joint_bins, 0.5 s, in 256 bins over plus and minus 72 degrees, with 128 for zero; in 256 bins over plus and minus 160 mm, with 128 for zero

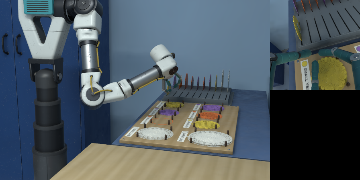R joints -23 6 67 120 -116 79 -92, 328 -517 884, 77 -2 -64, -48 -69 -54, 18, tips 0 -16 199, 14 7 199, -13 8 199. Torso joints 385. Base. Camera -1578 -878 1300, 94 27 -22, 28 -96 0

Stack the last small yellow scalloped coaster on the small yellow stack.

128 133 116 129 123 119 103 28 128 128 128 128 128 128 128 128 128 128 128 128 128
